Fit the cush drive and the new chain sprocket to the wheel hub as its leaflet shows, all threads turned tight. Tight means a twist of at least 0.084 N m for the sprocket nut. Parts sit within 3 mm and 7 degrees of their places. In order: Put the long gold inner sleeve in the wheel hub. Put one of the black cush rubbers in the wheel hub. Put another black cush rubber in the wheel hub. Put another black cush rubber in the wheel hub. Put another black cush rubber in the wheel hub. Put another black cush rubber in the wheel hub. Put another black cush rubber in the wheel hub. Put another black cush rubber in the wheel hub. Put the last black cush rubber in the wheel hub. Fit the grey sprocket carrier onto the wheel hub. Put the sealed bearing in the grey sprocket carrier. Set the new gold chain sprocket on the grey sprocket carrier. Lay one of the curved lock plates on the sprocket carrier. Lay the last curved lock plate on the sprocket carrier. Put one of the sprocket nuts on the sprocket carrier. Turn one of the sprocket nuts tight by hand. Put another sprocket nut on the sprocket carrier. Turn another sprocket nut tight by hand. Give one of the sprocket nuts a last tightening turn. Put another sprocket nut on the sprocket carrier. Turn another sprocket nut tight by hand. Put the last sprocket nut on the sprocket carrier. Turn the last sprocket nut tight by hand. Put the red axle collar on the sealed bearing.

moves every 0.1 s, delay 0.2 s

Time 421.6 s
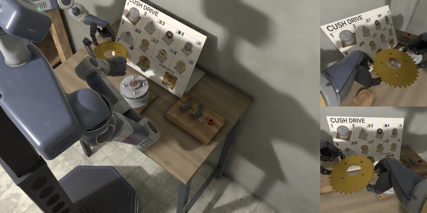C557 R448775478481585549594500535032t515514624i515580625m507543574r490540566l479539560e479770395 L436775512519585451407500464033t515486624i515420625m506456574r490460566l478461560e328726500

R527497469e495510456 L530497462499501500500t507496500e522491517
R527497469i502495500e498505457 L530496462e526490518
R527497469e513495459 L530497461e529488519
R526499469e522487458 L530499462e532488518
R524504471i502495499e521483456 L528502464t506496500e534492516
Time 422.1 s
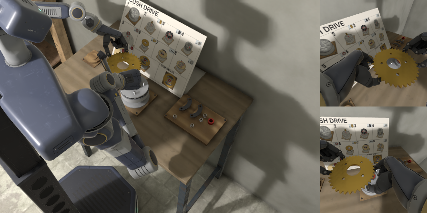C557 R464775461481585550594500534032t515514624i515580626m507543574r490540566l479539560e478776370 L451775495518585451406499465033t516486624i515420625m506456574r490460566l478461560e338721508

R516512480t507504500 L519510473e526500510
R506520490 L510518483i501504499
R499521497 L503520491
R497516501 L501516494i501504500
R496508502 L500508495t505497500i501504500
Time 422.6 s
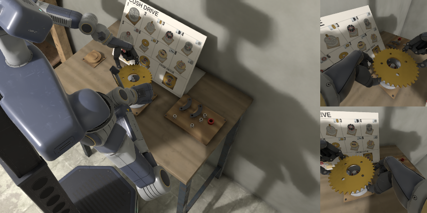C557 R473781449482585550594500534032t516514624i515579625m507543574r490540566l479539560e488767349 L461781483518585451406499465032t516486624i515421625m506456574r490460566l478461560e352719515

R497502501
Rt506504501i502496500 L501499494
hold
hold
Rt506504500
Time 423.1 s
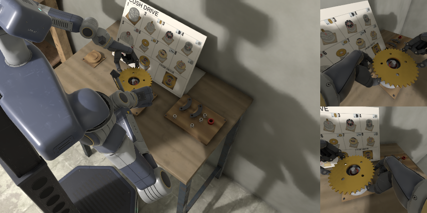C557 R473785449482585550594500534032t516514625i515579625m507543574r490540566l479539560e489766346 L461785483518585451406500465033t515486624i515421625m506456574r490460566l478461560e352723514

hold
Li502504501
Lt505496500
R496499501501500499500t505504499 L501499494500500499500
R496501501 L500500494500500498500
R496501501502499498500 L500501494500500497500
R496501501i501497501 L500501494
